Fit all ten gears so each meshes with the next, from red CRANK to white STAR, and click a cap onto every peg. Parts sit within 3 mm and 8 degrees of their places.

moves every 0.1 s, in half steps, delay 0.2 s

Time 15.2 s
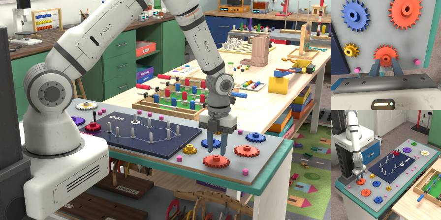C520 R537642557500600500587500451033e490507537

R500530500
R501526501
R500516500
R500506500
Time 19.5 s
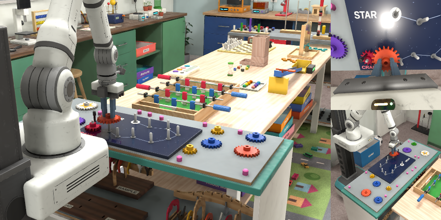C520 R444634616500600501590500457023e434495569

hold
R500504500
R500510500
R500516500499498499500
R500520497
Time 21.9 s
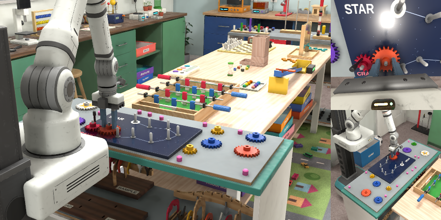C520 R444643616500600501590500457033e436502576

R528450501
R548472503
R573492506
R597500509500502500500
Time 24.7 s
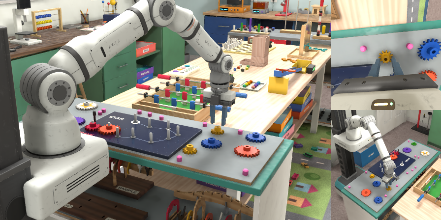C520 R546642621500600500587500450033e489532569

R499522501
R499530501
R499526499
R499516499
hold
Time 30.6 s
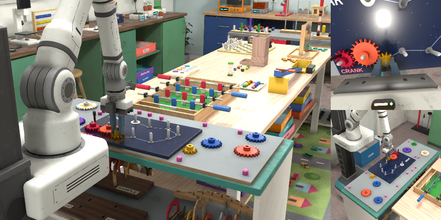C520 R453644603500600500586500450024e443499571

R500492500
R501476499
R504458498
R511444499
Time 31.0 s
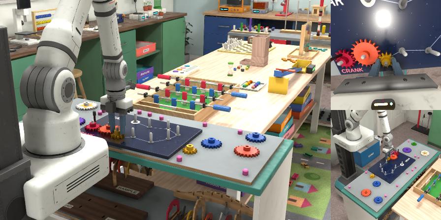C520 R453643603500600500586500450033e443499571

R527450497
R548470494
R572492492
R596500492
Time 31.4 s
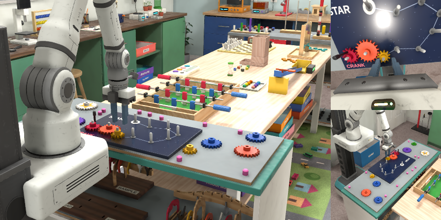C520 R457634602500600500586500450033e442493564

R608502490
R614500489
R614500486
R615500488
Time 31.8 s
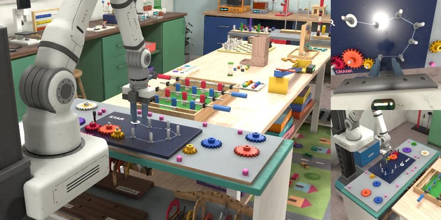C520 R479633600500600500586500450033e454495560

R615500488
R614500489
R614500489
R613500488500498500500
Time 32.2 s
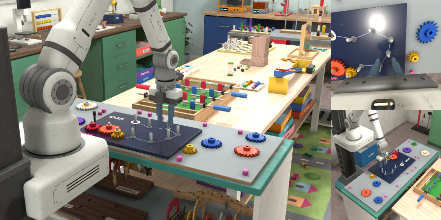C520 R502633597500600500586500450033e466499557

R613500488
R613500488
R603510490500500497500
R583526491
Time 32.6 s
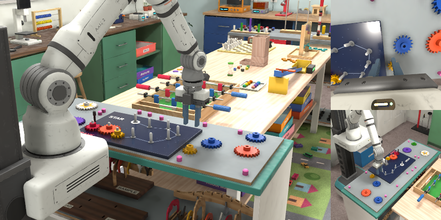C520 R522633595499600500587501450033e475504555

R553538494
R527542497
R508532500
R500518500
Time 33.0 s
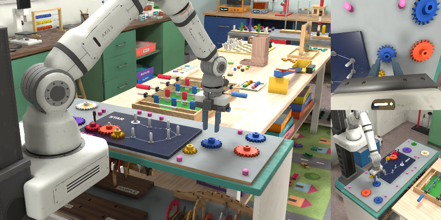C520 R537639593500600500587500450033e485512555

hold
hold
R500500500
hold
hold
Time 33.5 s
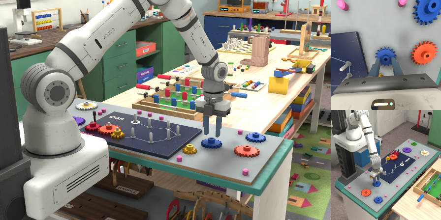C520 R538642593500600500587500450033e487515556

hold
R499510499
R499522499
R499530499
R500528500
R500518500
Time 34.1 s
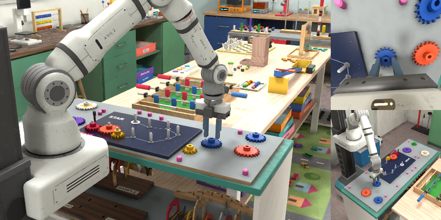C520 R537645593500600500587500450033e488516556

hold
hold
hold
R500500500500500500468
hold
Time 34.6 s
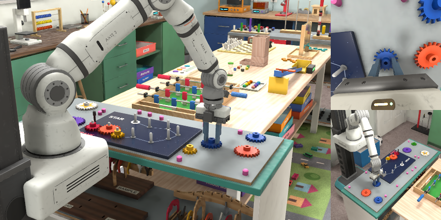C520 R537648593500600500587500450033e489519557

hold
hold
hold
hold
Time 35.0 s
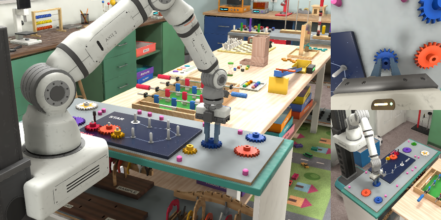C520 R537648593500600500587500450023e489519557

R499492499
R497478500
R489456501
R473432503
R449424506500498500500
R427432510500496500500
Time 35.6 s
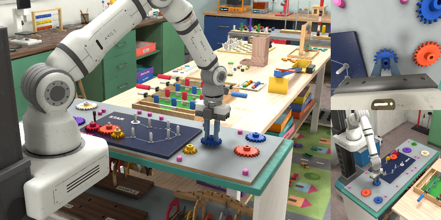C520 R536643593500600500587500450023e485513556

R407454511
R397474510499496501500
R393488512499494501500
R393494512501492501500
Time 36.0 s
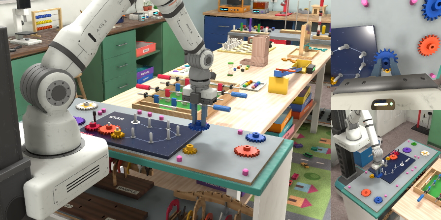C520 R523631595501600500588499452023e476504554

R392498513501494501500
R392498510501494501500
R390500512499496501500
R392500510499496501500
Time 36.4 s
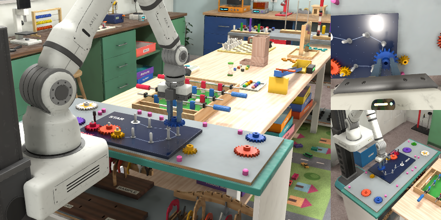C520 R502630598501600501590500456023e464497556

R394504510
R400508510501498501500
R418512510
R445516507
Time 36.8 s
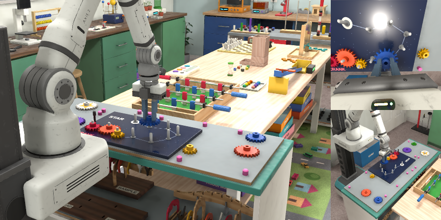C520 R477630600500600500591500458023e451493559

R470514503
R490510499
R499504499
hold
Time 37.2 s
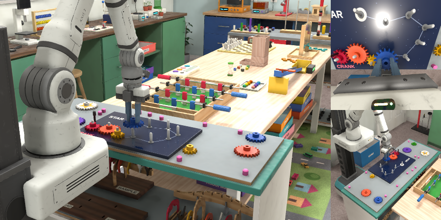C520 R468633602500600501591500458023e448493561

hold
R500500500
hold
hold
R500504500
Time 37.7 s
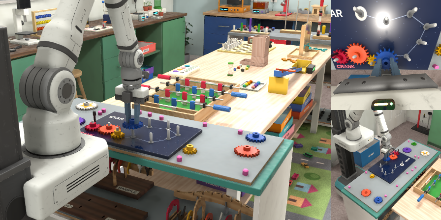C520 R467634602500600501591500458023e448494562

R500510500
R500516500
R500520500
R499530499
R499540499
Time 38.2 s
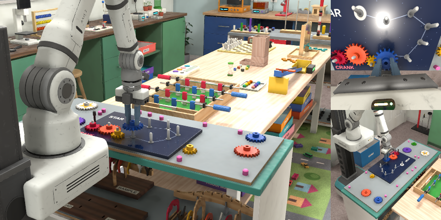C520 R467636602500600501591500458023e449495563

R499538499
R500528500
hold
R500504500
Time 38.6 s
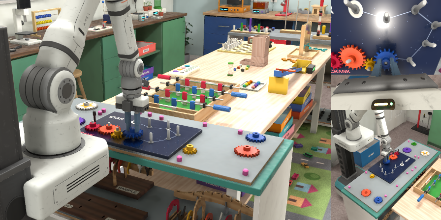C520 R467643602500600501591500458023e451500569

hold
hold
R500500500500498500510
hold
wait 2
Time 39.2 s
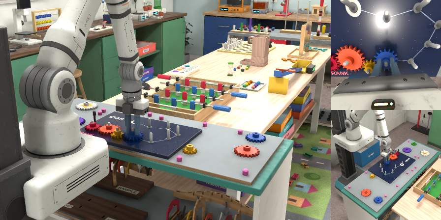C520 R467645602500600501591500459023e452501569

hold
hold
R499490499
R499472499
R496446502
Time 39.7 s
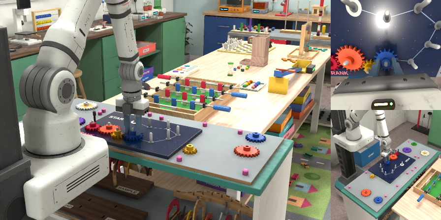C520 R467645602500600501591500459033e452501569

R491418508500502500500
R477418517
R460444526
R440476540499502499500
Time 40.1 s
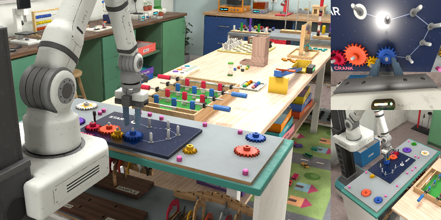C520 R466632603500600501591500459033e445492560

R420494557
R406498566500504500500
R399500568500506503500
R399500568500506503500
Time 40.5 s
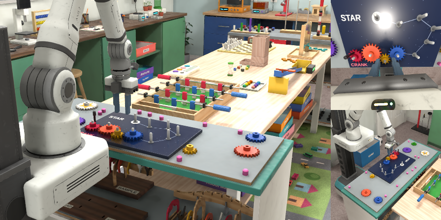C520 R455627610501600500591499458033e439491562

R399502568501506501500
R399500568501506501500
R399500568500506500500
R399506568
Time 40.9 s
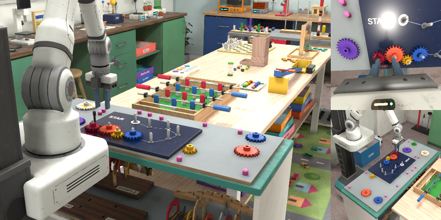C520 R435627625500600500589500454033e429495569

R400514567501504501500
R411532560
R425556551
R447568536
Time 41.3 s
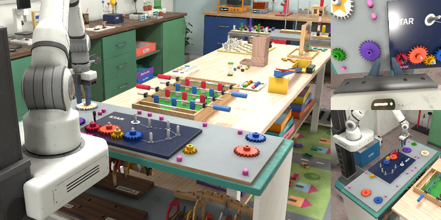C520 R415628638501600500587499451033e418501577

R471560520
R492538506
R500518500
hold
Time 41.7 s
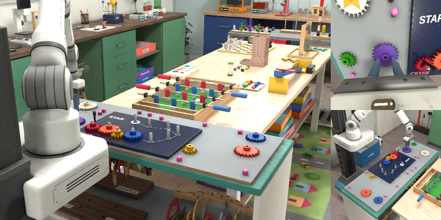C520 R404640647500600500587500451033e412511586

R500500500
R500500500
hold
hold
hold
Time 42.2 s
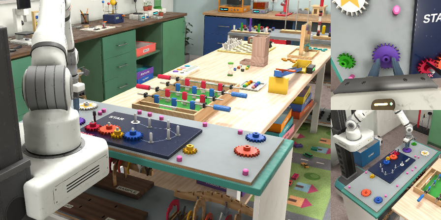C520 R403642647500600501587500451033e411513587

R501512499
R501522499
R501530499
R500528500
R501518499
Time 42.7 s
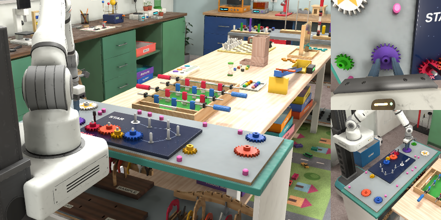C520 R404645647500600501587501451033e411514588

R500506500
hold
hold
R500500500500500500467
hold
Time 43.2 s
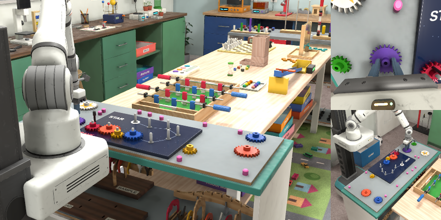C520 R404648647500600501587501451033e411517590

hold
hold
hold
hold
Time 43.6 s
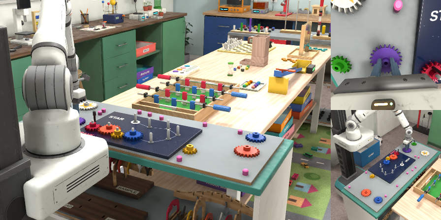C520 R404648647500600501587501451023e411517590

R500490500
R501474499
R508446494
R519418488
R538406475
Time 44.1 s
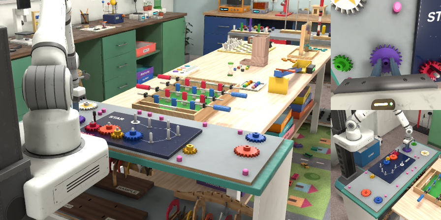C520 R404645646500600501587501451023e411515589

R560414460
R579438447499498499500
R591462440499496499500
R595482435
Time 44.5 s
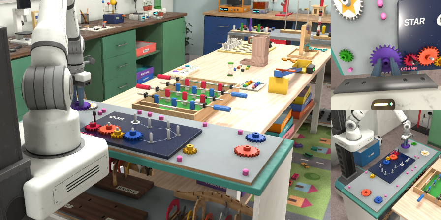C520 R413628640500600501587501451023e416503579

R598492432500496500500
R598496432
R600498433499496499500
R600500433499496499500
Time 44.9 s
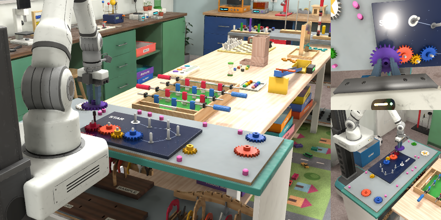C520 R432625627500600501588501453023e426495569

R600500433499496499500
R600500433499496499500
R600498433
R600500433500496500500
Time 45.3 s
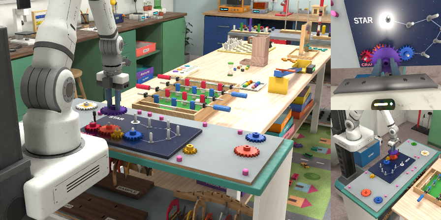C520 R454625611500600500590500456023e438490561

R600504433
R597512436
R590526438
R571534451
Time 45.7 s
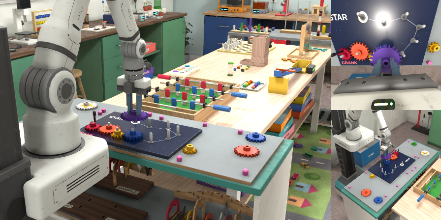C520 R471625599499600501591501458023e446489555

R544538472500500497500
R518532489
R504518498
R501506501
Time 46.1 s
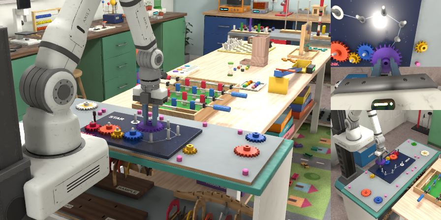C520 R484632591500600501591500458023e456492554

hold
R500500500
R500500500
hold
hold
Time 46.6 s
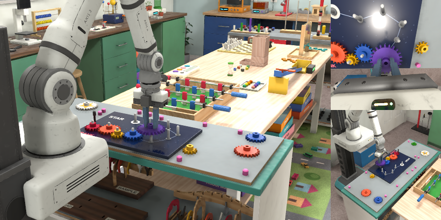C520 R484634591500600501591500458023e457494555

R499504499
R499510499
R499516499
R500520500
R500532500
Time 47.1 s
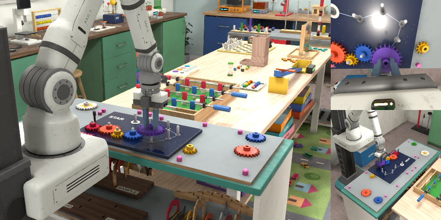C520 R484635590500600501591500458023e458494556

R500542500
R500538500
R500526500
hold
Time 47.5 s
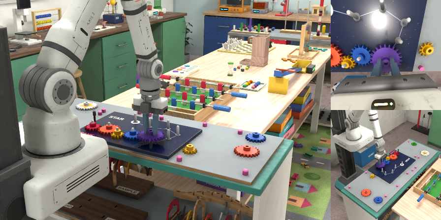C520 R484641591500600501591500458023e461498560

R499504499
hold
hold
hold
R500498500500500500510
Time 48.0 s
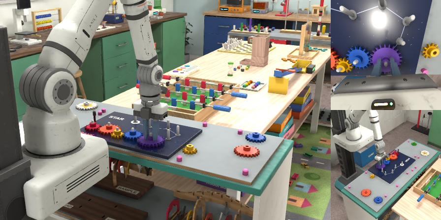C520 R484645591500600501591500458023e462500562

hold
hold
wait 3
R500492500
R500478500
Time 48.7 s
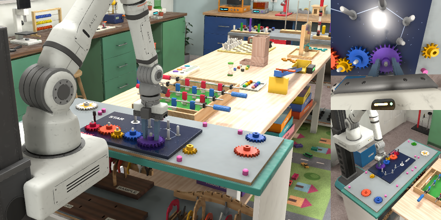C520 R484644591500600501591500458033e462500562

R503456497
R505436497
R515436495500502500500
R529458491
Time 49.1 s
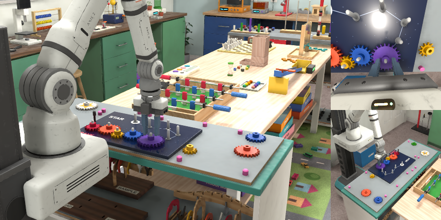C520 R484639590500600501591500458033e461497559

R550482483499504501500
R574496475499506501500
R593504468500508500500
R601510465500508500500
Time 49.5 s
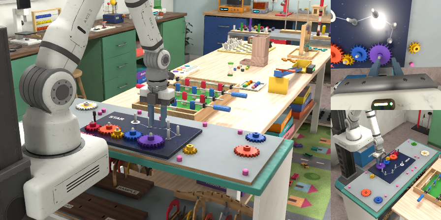C520 R494631587500600500589500455033e461493551

R597522466499506499500
R588538471499504499500
R564548477
R536546487501502499500
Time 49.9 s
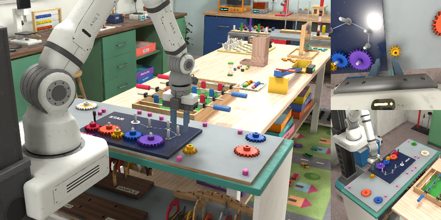C520 R511634581500600500587500452033e470497549

R512532495
R501516499
R500506500
hold
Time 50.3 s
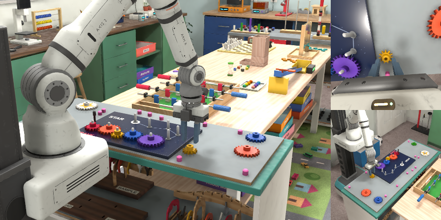C520 R517642578500600501587500451033e479504550

hold
hold
R500512500
R500522500
R499530499
